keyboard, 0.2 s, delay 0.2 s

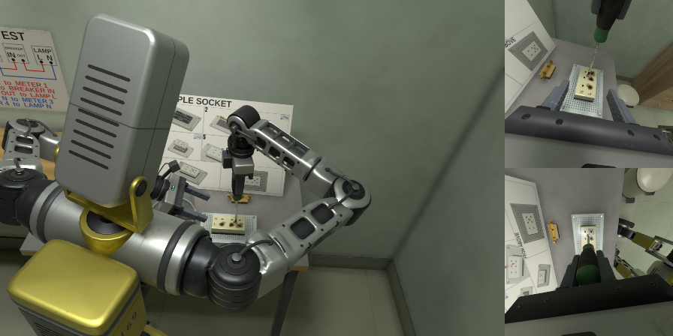R 21 730 717, -1 100 -1, 19 -1 -98, 29. L -70 826 718, 88 47 -1, -1 0 -100, 70. Base. Camera 925, 6 68 73, 100 -8 0

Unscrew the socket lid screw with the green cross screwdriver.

R> d1 q26 x29
